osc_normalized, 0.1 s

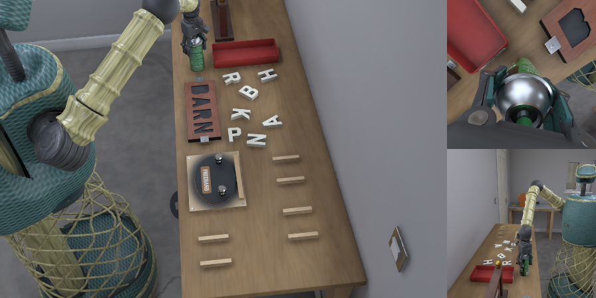R 762 225 107, 0 0 -100, -99 -14 0, 65. Camera 7 -1323 1470, 31 56 -77, 85 -53 -4

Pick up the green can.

[0.000, 0.000, 0.000, 0.000, 0.000, 0.000, -0.35]
